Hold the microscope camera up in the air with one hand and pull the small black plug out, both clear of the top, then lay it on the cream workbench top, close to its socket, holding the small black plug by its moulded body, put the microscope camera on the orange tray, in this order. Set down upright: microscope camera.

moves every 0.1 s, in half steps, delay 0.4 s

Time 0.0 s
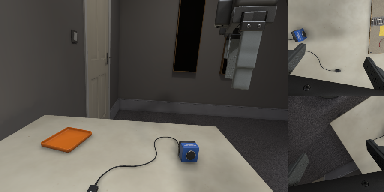C515 R582503421501600500464500407110e648419445 L538511321500600500464500407110e589437283

hold
B505500495
B518500482
B534499467
R489506511 L489504511 B546498456
B549498453
B544498459
B530499472
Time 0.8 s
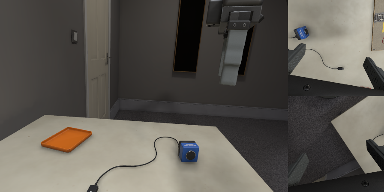C515 R581502425500600500461500408110e647419447 L533511327499600501461501408110e584437286

B513500488
R512492487 L512494487
hold
hold
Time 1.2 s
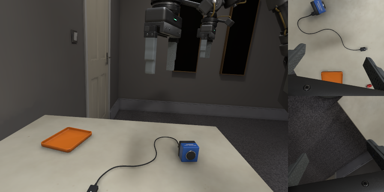C515 R568504449501600499450500414110e639419460 L508512357501600500450500414110e556437309

hold
hold
hold
hold
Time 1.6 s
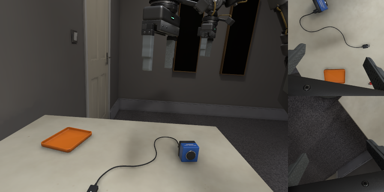C515 R569502448500600500449500414110e638419462 L509511357500600501449500414110e552437312

hold
hold
hold
R497506493497504499497 L504506500503504501500
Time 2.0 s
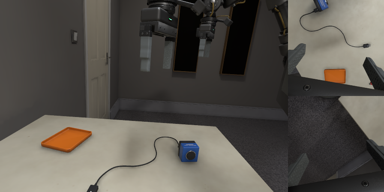C515 R568503449501600500449500414110e638419462 L508511358500600500449500414110e552437312

R493510481495510498490 L510514498506508504496e507506474
R484522465489520494500 L517530495511514506500
R477532451484528491491 L522542496514520509496
R470540441479532491500 L526552496520526512500
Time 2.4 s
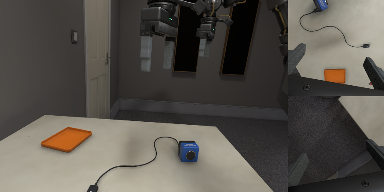C515 R568503449501600500449500414110e638419462 L508512358500600500449500414110e552437312

R469542437479534491492 L527552498520528512497
R471542436479534491500 L532552498520528512500
R471540436479534491492 L532552498520528514497
R470540439479534491500 L532554498520528514500
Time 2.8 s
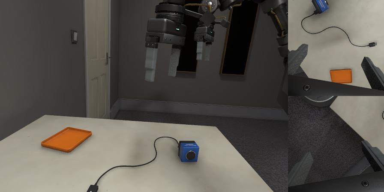C515 R565507442504600491437496423092e632422464 L512518357495600508440504420102e553441304

R467540438479536491493 L531554497521528511497
R466542436477536492500 L533552496520528512500
R467540438477536492492 L533552496520526512497
R468540440477536492500 L533552498520526512500
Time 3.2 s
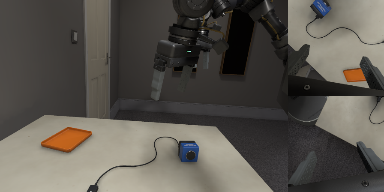C515 R559515430507597476421491440076e621432470 L518528357490597523425507434096e554452288

R468538440479534491492 L532550498520528512497
R467540438479534491500 L533552498520528514500
R465538438479536491492 L533552496520528514497
R467540438479536491500 L535552497520528512500
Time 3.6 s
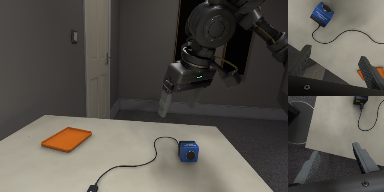C515 R552524417506592462408490463061e611443474 L524539356487592538414509450090e555468274

R465538438480536493493 L533552498520528512497e536662477
R466538440480534493500 L533550498520526512500e546648486
R469534448480532493500 L531548497517524511500e553616488
R478526459484524493500 L525534497512518508500e545572489
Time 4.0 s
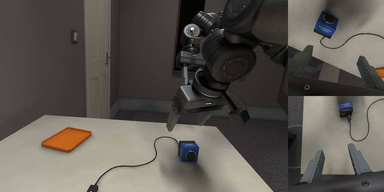C515 R546531405501586449401493487045e603456476 L530549355488584552405506469084e560493263

R485518474490516495500 L516522498508512505500e531538492
R493508488496508500500 L508510499
R497502497498504501497 L503504501501502502500
hold
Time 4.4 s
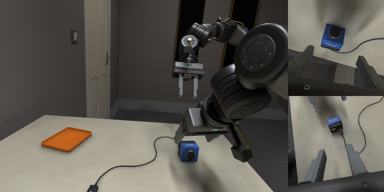C515 R539539394493579439400499510038e597468476 L536558355492576564401502486081e568522260

hold
hold
R502500499
hold
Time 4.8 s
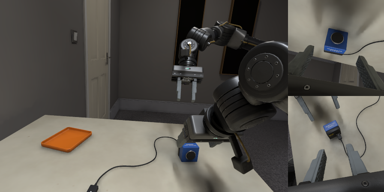C515 R538540392490577437401500515038e595473476 L538560355493574567400500490081e572527259

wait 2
L500508506
L500520517500500500497
L500538532
L498550544502500499500
L497550542502500499496
L497540536500500500494
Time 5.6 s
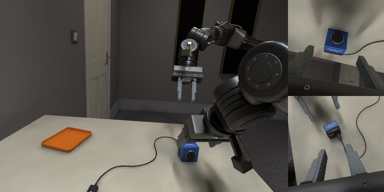C515 R538540391490577437401500515035e595473476 L538561355493574566401500490081e572526259

L497528525
L498516516
L501508508
hold
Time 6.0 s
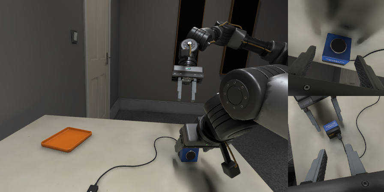C515 R538540392490577437401500515035e595473476 L537569362494574567400501490074e567523261

hold
L500498500500498500460
L500498500500500500460
L500500500500500500460
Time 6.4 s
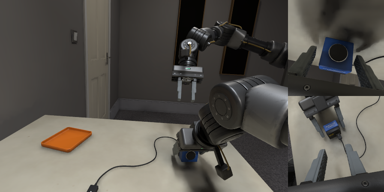C515 R538540392490577437401500515035e595473476 L537574366494574567400500490072e564523263

L500500500500500500460
L501500502500500500460
L501500502500500500490
L501500502500500500490
